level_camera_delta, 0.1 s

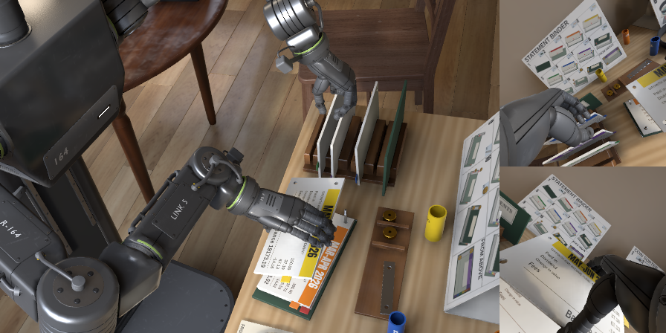R -9 792 587, 29 96 -2, 91 -28 -31, 81, tips 14 -19 98, 17 96 100, 3 95 102, -10 94 100, -24 88 85. L 63 706 792, -18 98 -1, -96 -17 20, 13, tips 13 -27 104, 20 -52 105, 6 -52 105, -8 -34 55, -18 -33 50. Base. Camera 915, -9 72 68, 99 12 0

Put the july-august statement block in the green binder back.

R503513513504509518500t498502500i500493503m501498500r500494502 L509512569498508481500t500500500i500500500m500499500r500500500l500500499 B500500500
